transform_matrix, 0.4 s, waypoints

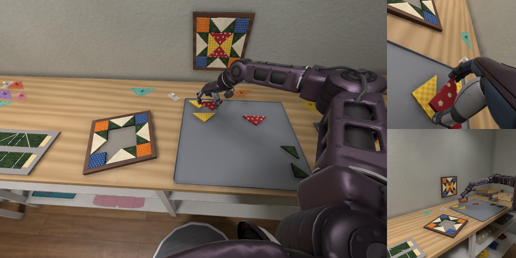R 565 -226 80, 0 0 -100, 71 71 0, 65, tips 13 1 104, 20 78 105, 5 79 105, -8 34 53, -18 33 48. Base. Head -17 52. Camera 123 -25 518, 59 -18 -78, -29 -96 0
matrix: -0.705 0.709 0.002 0.565 0.709 0.705 -0.002 -0.226 -0.002 0.000 -1.000 0.080; gripper: 0.065; thumb: 0.013 0.001 0.104; index: 0.020 0.078 0.105; middle: 0.005 0.079 0.105; ring: -0.008 0.034 0.053; little: -0.018 0.033 0.048
base: 0.000 0.000 0.000
head: -0.299 0.900

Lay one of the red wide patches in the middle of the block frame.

matrix: -0.767 0.641 0.003 0.573 0.641 0.767 0.001 -0.056 -0.001 0.003 -1.000 0.080; gripper: 0.050; thumb: 0.013 0.004 0.104; index: 0.020 0.078 0.106; middle: 0.006 0.077 0.105; little: -0.017 0.033 0.048
